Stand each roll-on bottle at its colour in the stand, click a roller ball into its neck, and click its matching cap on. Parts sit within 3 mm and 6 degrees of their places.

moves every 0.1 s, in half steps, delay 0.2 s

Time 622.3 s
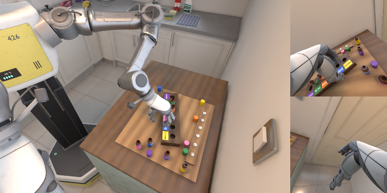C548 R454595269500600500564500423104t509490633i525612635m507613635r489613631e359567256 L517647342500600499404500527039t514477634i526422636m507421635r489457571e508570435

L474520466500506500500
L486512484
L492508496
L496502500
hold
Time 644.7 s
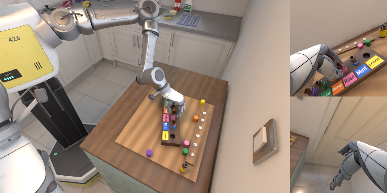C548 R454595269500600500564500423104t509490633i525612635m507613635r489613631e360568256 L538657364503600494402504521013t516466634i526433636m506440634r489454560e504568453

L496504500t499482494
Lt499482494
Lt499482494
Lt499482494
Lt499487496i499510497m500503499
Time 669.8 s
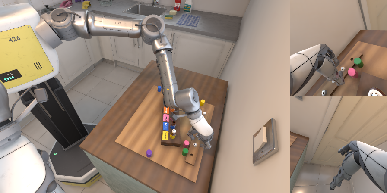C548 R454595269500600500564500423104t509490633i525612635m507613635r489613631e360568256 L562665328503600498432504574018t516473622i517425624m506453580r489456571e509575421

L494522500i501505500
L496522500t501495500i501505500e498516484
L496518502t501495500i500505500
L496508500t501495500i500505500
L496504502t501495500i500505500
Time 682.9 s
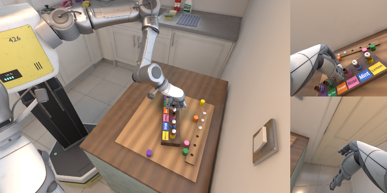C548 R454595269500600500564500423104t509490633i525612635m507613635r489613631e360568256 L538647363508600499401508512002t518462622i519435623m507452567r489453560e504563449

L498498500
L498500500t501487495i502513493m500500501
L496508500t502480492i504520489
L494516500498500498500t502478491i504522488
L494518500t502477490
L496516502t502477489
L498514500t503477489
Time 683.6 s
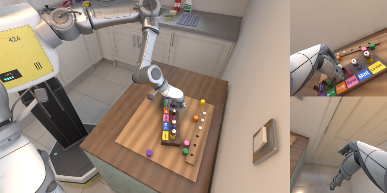C548 R454595269500600500564500423104t509490633i525612635m507613635r489613631e360568256 L538649363508600499401509512002t518462622i519436623m507452568r489453560e505564449

L498512500t502477490m500500499
L498512500t502477490
L498514502t502477490
L498512502t502477490
L498510502t502477490
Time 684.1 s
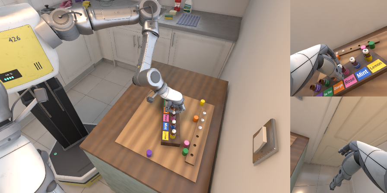C548 R454595269500600500564500423104t509490633i525612635m507613635r489613631e360568256 L538653363509600498401509512002t518462622i520436623m507452568r489453560e505566448

Lt502477490
Lt502477490
Lt502483494i502516492
L498502500t501494498i501506498
L498498500t500501500i501500500
L498498500500500500500i501499500
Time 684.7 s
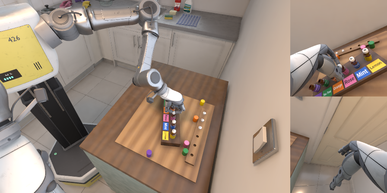C548 R454595269500600500564500423104t509490633i525612635m507613635r489613631e360568256 L538653363509600498401509512002t518462621i520436623m507452567r489453560e505567448

hold
Lt500501500i499499500
Lt499502500i499498500
Lt499507500i499493500m500501504r500501503
Lt498509500i498491500m500501506r500503506
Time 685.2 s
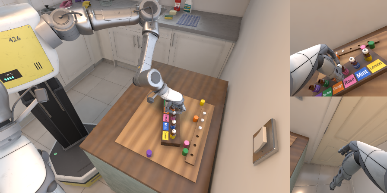C548 R454595269500600500564500423104t509490633i525612635m507613635r489613631e360568256 L538653363509600498401509512005t517464621i520434623m507452567r489453560e505567448

Lt499507500i498494500m500500508r500503507
Lt500502501i499499501m500500507r500502507
L490496494490498500500t499503501i499498501m500500506
L484494486478496502500t499506500i499494500r500500503e498500508
L478496480470496502500t498509501i499491501m500500502e496506510
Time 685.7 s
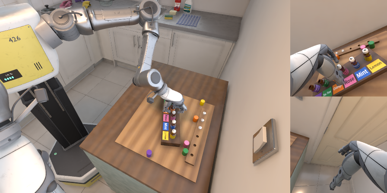C548 R454595269500600500564500423104t509490633i525612635m507613635r489613631e360568256 L538653363509600498401509512018t516473622i517426623m507453576r489457568e505567448

L476498476468496502500t498510504i499489504r500500501e498510512
L480500478468494502500m500500501
L486502484470494502500i500496503
L490510492480498500500
L496514498490500500500t500501501
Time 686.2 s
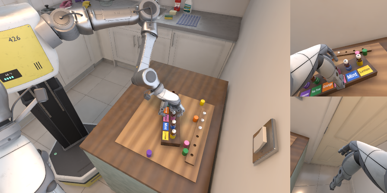C548 R454595269500600500564500423104t509490633i525612635m507613635r489613631e360568256 L533653357507596474401509505035t514484626i516413627m507453580r489457571e504568452

L500518500
L502520498
L500530498
L500544500
L500544502500500502500r500500501
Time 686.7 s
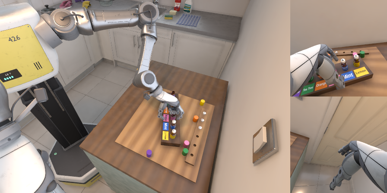C548 R454595269500600500564500423104t509490633i525612635m507613635r489613631e360568256 L533656355508593465401510503037t513486627i516412629m507453579r489457571e504572453

L498538502m500500502
Lm500500503
Lr500500502
hold
Lm501500504
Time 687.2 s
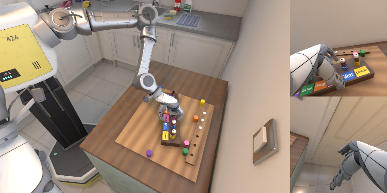C548 R453595269500600500564500423104t509490633i525612635m507613635r489613631e360568256 L534658355510594467401512504037t513486627i516412629m506453578r489456570e504574451

Lr499501503
Lm501500504
Lm500500504
Lm500500504
hold
Lm501499504
Lr500500501
hold
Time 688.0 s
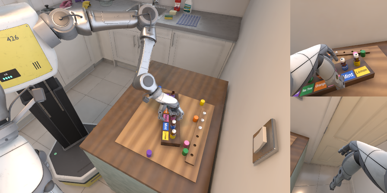C548 R453595269500600500564500423104t509490633i525612635m507613635r489613631e360568256 L534658355511594467401513504037t513486627i516412629m506454579r489457572e504574451

Lm501499504
L498530502t501498498i500502498m500499502r499500500
L498512502498500504500t501495495i500506495m500500501r500500499
L498498502498500500500t502492495i501509495m500500501
L498490502t502491497i501510497
L498480502498500502500t501493499i500503499
L506458500502500502500i501503500e502470498
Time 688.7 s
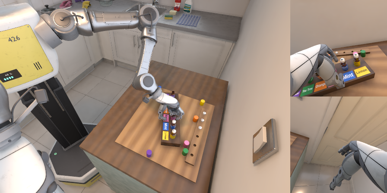C548 R455596268500600500564500423104t509490633i525612635m507613635r489613631e360568256 L534657355511594468401513504026t515479622i517420624m507453580r489457571e504574451

L522444498508502502500t499502503i501506499m500500499e504458494
L550456493514504502500t499508501i500500501m500499500
L574480491518504504500t500503499i500500501
L588504491520502504500t500500498
L592520491520502504500t501496499
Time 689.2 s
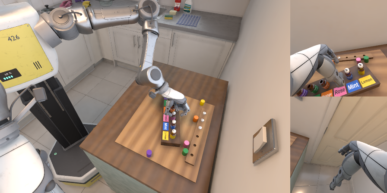C548 R454595269500600500564500423104t509490633i525612635m507613635r489613631e359567256 L542648354509596474401511506024t515479624i518425624m507453580r489457571e504567451

L590532491518504502500t500495499i500505498m500501500
L582538491518504502500t501483496i502517493m500501497r500499498
L570542493518502502500t500499500i500499500m500501500r500500501e511526432
L558542493514502500500t500501501i499494502m500500501r500500501
L540536495510502498500
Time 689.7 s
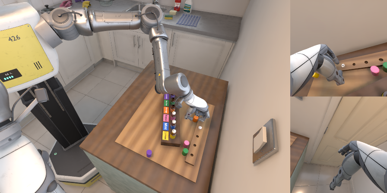C548 R454595269500600500564500423104t509490633i525612635m507613635r489613631e359567256 L565656353504600491401505511008t517468620i519435620m507453579r489456570e507570439

L522530498508500498500
L508518500506500498500
L500508500
L496502502
L496502500
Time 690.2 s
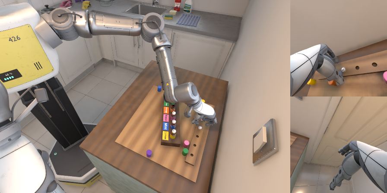C548 R454595269500600500564500423104t509490633i525612635m507613635r489613631e359567256 L573664352504600499401504512017t516473622i517426623m507453580r489456571e508575429

hold
hold
hold
L494508500
L494518500500500502500t500496500i500504500
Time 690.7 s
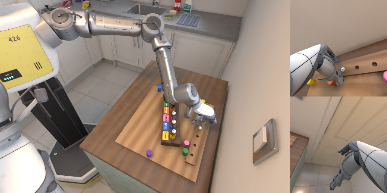C548 R454595269500600500564500423104t509490633i525612635m507613635r489613631e359568256 L573665352504600499401504512017t516473622i517426623m507453580r489456571e508576428

L494522500
L496522500t501496500i501505500
L496518500t501496500i501505500
L498510500t501496500i501505500
Lt500496500i500505500
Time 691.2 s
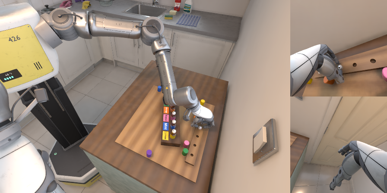C548 R454595269500600500564500423104t509490633i525612635m507613635r489613631e359568256 L573670352503600499401503512011t517469622i518430624m507453580r489456571e508579427

Lt501496500
Lt500496500i500505500
Lt500501500i501505500
hold
Lt500497499i500503498m500500499
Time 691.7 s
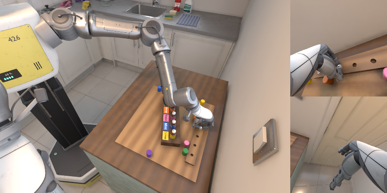C548 R454595269500600500564500423104t509490633i525612635m507613635r489613631e359568256 L573671352503600499401504512004t517464622i518434624m507453580r489456571e508580427

Lt501491498i501506497m500500497r500500497
Lt502487496i502510495m500500496
Lt501488496r500500497
Lt501489497m500500497r500500497
L496496500t501489497m500500497r500500497
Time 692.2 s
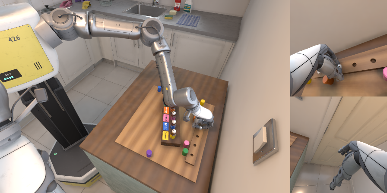C548 R454595269500600500564500423104t509490633i525612635m507613635r489613631e359568256 L573671352503600499401503512002t517463622i519436623m507453577r489456569e508580427

L494490500t501489497m500500497r500500497
L492476502t501491497i501509496m500500497r500500497
L484462508500500498500t500495498i500505498m500500497r500499497
L464446525t500496499i500504499m500500497r500499497e500458532
L445438539500500498500i501505498m500500497
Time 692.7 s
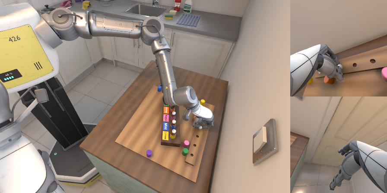C548 R454595269500600500564500423104t509490633i525612635m507613635r489613631e359568256 L572667352504600499401504512002t518463622i519436623m507453572r489456563e508577429

L433436551500500498500t500494498i501506497m500499498r500499498
L425442555t501492497i502508496m500499498
L423446555500500500500t501491497i502509496m500499499r499498499
L423450555502500498500t501490497i502510496m500499499
L427458553t501489496i501511495
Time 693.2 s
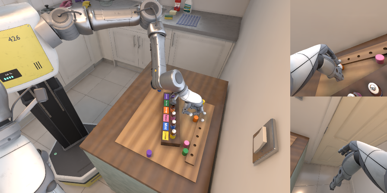C548 R454595269500600500564500423104t509490633i525612635m507613635r489613631e359567256 L557653363506600499401506512003t518463622i519436623m507452568r489455561e506566443

L433468549500500500500t501489496
L445484539500500500500t501489496
L460496529t501489496
L478504514
L490506506t501493498i501507498
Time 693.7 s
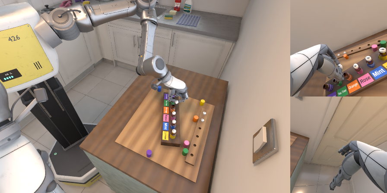C548 R454595269500600500564500423104t509490633i525612635m507613635r489613631e359568256 L541645375508600498401508512003t518463622i519436623m507451568r488453560e501558459

L494506500t501496499i501504499
L496502500
hold
Lm500500501
hold
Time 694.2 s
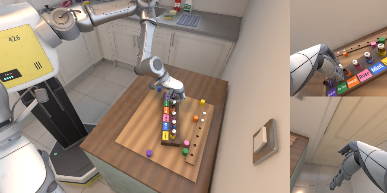C548 R454595269500600500564500423104t509490633i525612635m507613635r489613631e359568256 L539647376507600499401508512003t517463622i519435624m507451568r488453560e500558460

hold
L496508502500500498500t501493497i501508496r500501501e504502492
L494518502498500496500t501490497i501510495
L494520502t501490497
L496516502500500498500t501489496i502511495m500500499r500499499
L496512502t501489496
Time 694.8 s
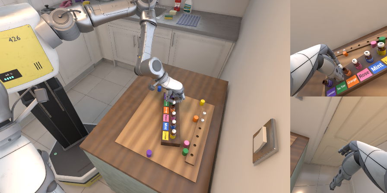C548 R454595269500600500564500423104t509490633i525612635m507613635r489613631e360568256 L539649377509600498401509512003t518463622i519436624m507451569r489454561e500558459

L498510500t501489496
L498512500
L498514502t501488496i502512495
L498514502t502487496i503514494
Lt501485495i503516492
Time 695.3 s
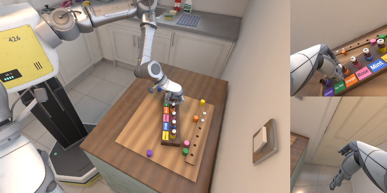C548 R454595269500600500564500423104t509490633i525612635m507613635r489613631e360568256 L539653377510600498401510512002t518462621i519436623m507451568r488453560e501560458

Lt502482494i504519490
Lt502480493i504521489
L496504502t501484495i503516492
L498500502t500495499i501506498
L498498500500500498500t500501500i500500501
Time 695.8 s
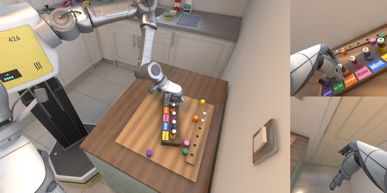C548 R454595269500600500564500423104t509490633i525612635m507613635r489613631e360568256 L539654377510600498401510512001t518461621i519436623m507451568r488453560e501561458

Li500499500
Lt500501499
Lt500501500i500499499
Lt500503500i500498499
Lt499508501i499493500m500501504r500501503
Lt499509501i499492500m500501506r501503507
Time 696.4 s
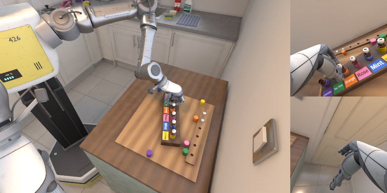C548 R454595269500600500564500423104t509490633i525612635m507613635r489613631e360568256 L540654377510599498401511512005t517464620i518434623m507451568r488453560e501561458

Lt499506501m500500506r501503507
L496496500498500500500t500502501i500498501m500500507r500502507
L488494492488502502500t499504501i499497501m500500506
L482492482476502504500t499507500i499494500m500501505r500500503
L478494476470504506500t498510501i499491501
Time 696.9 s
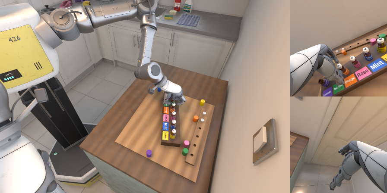C548 R454595269500600500564500423104t509490633i525612635m507613635r489613631e360568256 L539654377510599498401511512018t516473622i517425623m507452575r489457568e501561458

L476498476468504504500t498509504i499490505
L480500480468502504500
L486502486470502504500
L492508494482502504500t499502501
L494514498492502502500
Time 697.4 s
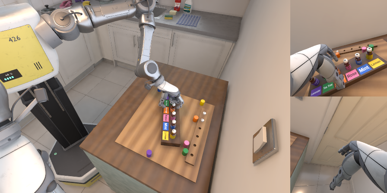C548 R454595269500600500564500423104t509490633i525612635m507613635r489613631e360568256 L534653370506596473401509512035t514484626i516413628m507453580r489457571e499562463

L496520500
L496522502
L496530504
L496544504e510524486
L498538502r500500501
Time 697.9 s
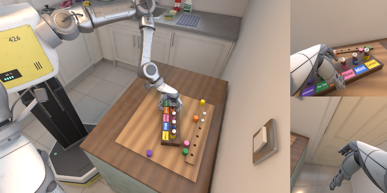C548 R454595269500600500564500423104t509490633i525612635m507613635r489613631e360568256 L534656369505594465401510513037t513486627i516413629m507453580r489456571e499565464

Lm500499502
hold
L498536504
Lm500500503
hold
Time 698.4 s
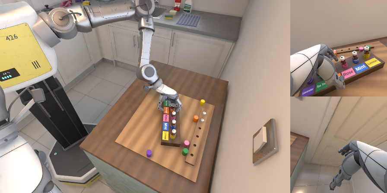C548 R453595269500600500564500423104t509490633i525612635m507613635r489613631e360568256 L534658369507594467402512513037t513486627i516413629m506453579r489456571e500565462

Lm501500504r499501502
hold
Lm501500504
hold
Lr500501500
hold
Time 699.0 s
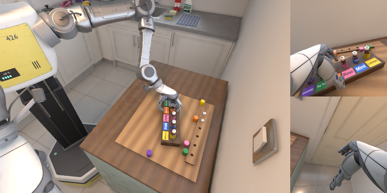C548 R453595269500600500564500423104t509490633i525612635m507613635r489613631e360568256 L534658369508594467402513513037t513486627i516413629m506453579r489457572e500566462

hold
Lm501500504r500500499
hold
hold
hold
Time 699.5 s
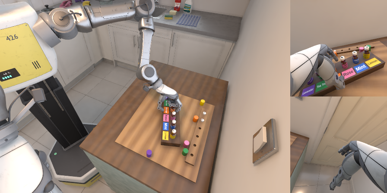C548 R453595269500600500564500423104t509490633i525612635m507613635r489613631e360568256 L534658369508594467402513513037t513486627i516413629m506453580r489456572e500566462

hold
Lr499501499
hold
Lt500499499i500500499m501500503
L496522502496500506500t501496496i500504496m500499501
L496502502498500502500t502493496i501507495m500499500r500500501
L496490500498500502500t502491497i501509496
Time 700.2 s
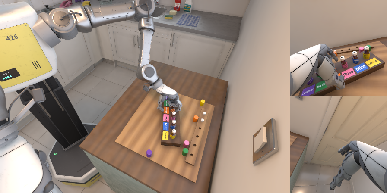C548 R453595269500600500564500423104t509490633i525612635m507613635r489613631e360568256 L534658369508594467402513513036t513485626i516413628m507453580r489457571e500566462

L498484500t501492499i500504499
L504472500500508502500i500503500
L514460498504520502500t500500501r500500499
L530458496508528500500t499496501i502513496m500500498r500500498
L546468493510532500500t499505500i500502500m500501500r500500499
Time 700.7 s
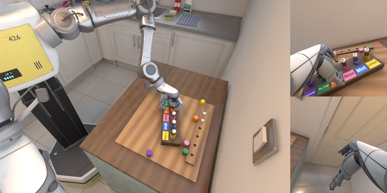C548 R454595269500600500564500423104t509490633i525612635m507613635r489613631e360567256 L535654369506595468402512517022t515475623i517422624m507453580r489456572e499563464

L556480491512534500500t500502499i500500501m500500501
L558486491512534498500t500499499r500500501
L558490491510534496500i500499500
L558494491510534496500
L558500491510534496500
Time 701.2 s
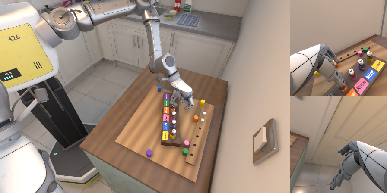C548 R454595269500600500564500423104t509490633i525612635m507613635r489613631e359567256 L550648367497597478413508549020t515475622i517425624m507453580r489456571e499557462

L558504489510534494500t500499500
L558510489510534494500
L558516489510534494500
L558518491510534492500e524470378
L558520493510532488500e522496382
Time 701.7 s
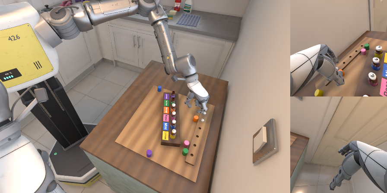C548 R454595269500600500564500423104t509490633i525612635m507613635r489613631e359567256 L564651365495599487431506572018t516473622i517425624m507453580r489456571e503554451

L548530495510532490500e519530404
L540540495508530492500e515560430
L524546500506522494500e511572460
L512542502504516496500e508568476
L502530502502510496500e504548486
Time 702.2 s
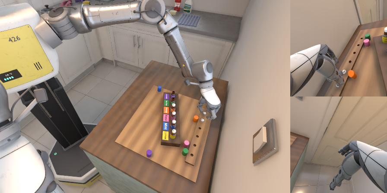C548 R454595269500600500564500423104t509490633i525612635m507613635r489613631e359568256 L578659363500600495456504589018t516473622i517425624m507453580r489456571e508555426

L498516500e502534494
L496504500e502522496
L496502502e500518500
Le500514498
hold
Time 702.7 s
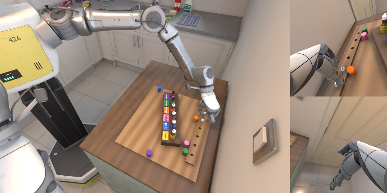C548 R454595269500600500564500423104t509490633i525612635m507613635r489613631e359568256 L579665363501600497461504592018t516473622i517425624m507453580r489456571e509565424

hold
hold
hold
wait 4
L494506498t500497500i500502500
L492516498502500500500t501495500i501505500
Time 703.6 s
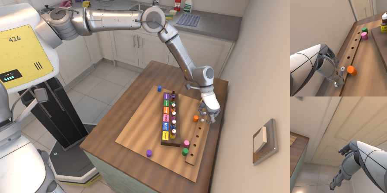C548 R454595269500600500564500423104t509490633i525612635m507613635r489613631e359568256 L579665363501600496461504592018t516473622i517425624m507453580r489456571e509566425

Re504502500 L494524500t501495500e500534490
L496524500t501495500i500505500e500538492
L496518502t501495500i500505500
L496508500t501495500i500505500
L496502502t501495500i501505500
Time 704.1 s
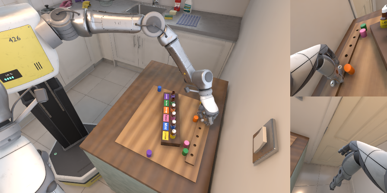C548 R454595269500600500564500423104t509490633i525612635m507613635r489613631e359568256 L579670362501600497461503592009t517467622i518431624m507453580r489456571e509570425

Lt500498500i500505500
Lt500501500i501505500
Lt500497499i500503499
Lt501491497i501506497m500500497r500500497
Lt502487496i502510495
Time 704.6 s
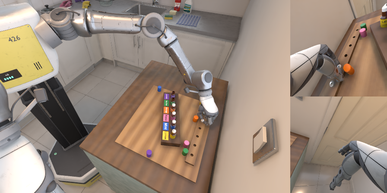C548 R454595269500600500564500423104t509490633i525612635m507613635r489613631e359568256 L579671362501600497461503592005t517465623i519435624m507453580r489456571e509571425

L496502502t501487496i502510495m500500496r500500497
Lt501488496m500500497r500500497
Lt501489496m500500497r500500497
Lt501489497m500500497r500500497
L496496500t501489497m500500497r500499497
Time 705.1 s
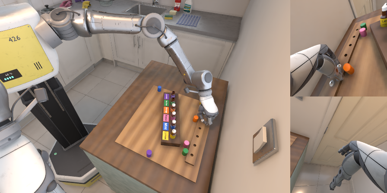C548 R454595269500600500564500423104t509490633i525612635m507613635r489613631e359568256 L579671362501600497461503592002t518462622i519435623m507453575r489456566e509572425

L496490502t501489497m500500497r500499497
L494474502500498500500t501489496m500500497r500499497e500492508
L490452506500494500500t501489496m500500497r500499497
L474434514498488498500t501489496m500500497
L458422527498482498500t501489496m500499498r500499499
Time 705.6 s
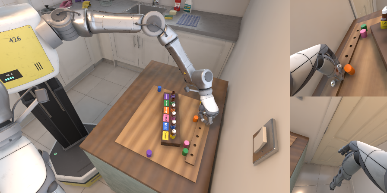C548 R454596269500600500564500423104t509490633i525612635m507613635r489613631e359568256 L579668363501600497460503592002t518462622i519435623m507453571r489455562e509570426

L443426539498476500500t501489496r500499499
L433436547498472500500t501489496m500499499
L425448553498470500500t501489496
L419458555498468500500t501489496
L417470555498468500500t501489496e461482587
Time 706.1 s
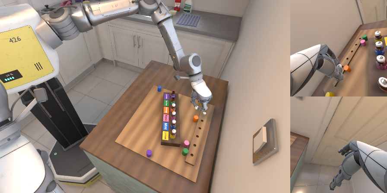C548 R454595269500600500564500423104t509490633i525612635m507613635r489613631e359568256 L566650371504600496442506582003t518462622i519435623m507451568r489454560e504551445

L417478557500468500500t501489496e459494585
L423488555500470500500t501489496e465494563
L433496545500472500500t501489496
L452506529500478500500t501489496
L470512518500486500500
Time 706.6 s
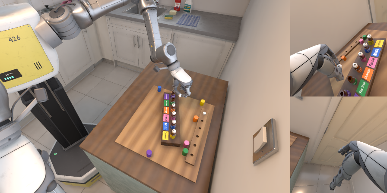C548 R454595269500600500564500423104t509490633i525612635m507613635r489613631e359568256 L546644386506600496422508562003t518462622i519435623m507451568r489454560e493545469

L486512508500492500500
L494508504500496502500
L496504502
L496502500
hold
